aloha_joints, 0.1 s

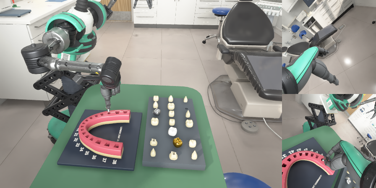R joints 92 91 -69 75 121 -115 -118, 378 -540 104, 0 0 -100, -35 94 0, 3, tips 16 33 124, 17 57 126, 6 45 63, -10 43 56, -22 42 51. L joints 8 75 60 118 87 -105 16, 408 435 279, 0 0 -100, -100 0 0, 96, tips 15 12 123, 21 -106 124, 4 -106 125, -13 -107 122, -28 -104 102. Torso joints 114. Base. Camera 584 -1186 584, -10 83 -55, 99 11 -1
[0.145, 1.318, 1.041, 2.066, 1.516, -1.833, 0.285, 1.00, 0.015, 0.012, 0.123, 0.021, -0.106, 0.124, 0.004, -0.106, 0.125, -0.013, -0.107, 0.122, -0.028, -0.104, 0.102, 1.599, 1.590, -1.198, 1.307, 2.118, -2.008, -2.059, 0.03, 0.016, 0.033, 0.124, 0.017, 0.057, 0.126, 0.006, 0.045, 0.063, -0.010, 0.043, 0.056, -0.022, 0.042, 0.051, 0.114, 0.000, 0.000, 0.000]

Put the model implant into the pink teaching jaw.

[0.145, 1.318, 1.041, 2.066, 1.516, -1.833, 0.285, 1.00, 0.015, 0.012, 0.123, 0.021, -0.106, 0.124, 0.004, -0.106, 0.125, -0.013, -0.107, 0.122, -0.028, -0.104, 0.102, 1.585, 1.597, -1.209, 1.323, 2.126, -1.982, -2.062, 0.00, 0.018, 0.049, 0.119, 0.019, 0.040, 0.119, 0.006, 0.045, 0.063, -0.010, 0.043, 0.056, -0.021, 0.042, 0.051, 0.114, 0.000, 0.000, 0.000]
